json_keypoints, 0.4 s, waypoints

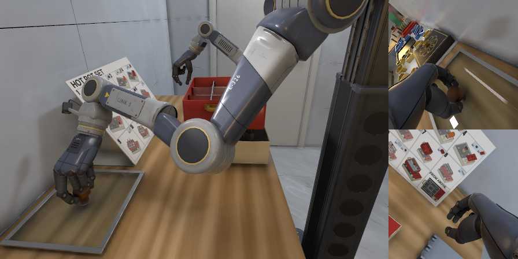R 464 -348 142, 0 0 -100, 96 26 0, 14, tips 15 32 125, 24 61 126, 6 61 125, -10 40 66, -22 39 60. L 562 286 43, 1 0 -100, -21 -98 0, 34, tips 15 -22 125, 24 -70 126, 6 -71 126, -10 -40 66, -21 -39 59. Base. Camera 190 653 399, 21 -88 -43, -98 -21 -5
{"right": {"points": [464.5, -347.9, 262.1, 447.5, -352.4, 142.1, 480.5, -343.4, 142.0], "thumb": [14.7, 31.9, 124.9], "index": [23.5, 61.0, 125.6], "middle": [5.8, 61.3, 125.4], "ring": [-10.1, 40.2, 65.9], "little": [-21.8, 38.8, 59.8]}, "left": {"points": [561.2, 286.3, 163.2, 556.2, 260.1, 43.2, 567.8, 312.5, 43.2], "thumb": [14.6, -21.6, 124.7], "index": [23.8, -69.5, 125.9], "middle": [6.3, -71.1, 126.0], "ring": [-9.6, -40.2, 65.6], "little": [-21.0, -39.4, 59.3]}, "base": [0.0, 0.0, 0.000]}

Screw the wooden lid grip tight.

{"right": {"points": [463.6, -347.8, 262.6, 446.4, -352.3, 142.6, 479.7, -343.1, 142.5], "thumb": [14.7, 31.4, 124.9], "index": [23.5, 61.9, 125.6], "little": [-21.5, 38.7, 59.8]}, "left": {"points": [561.1, 286.6, 162.1, 548.8, 273.1, 42.2, 572.8, 300.1, 42.1], "thumb": [16.1, -39.9, 120.6], "index": [22.8, -60.4, 123.6], "middle": [6.3, -59.7, 122.7], "ring": [-9.6, -40.2, 62.6], "little": [-21.0, -39.4, 56.3]}}
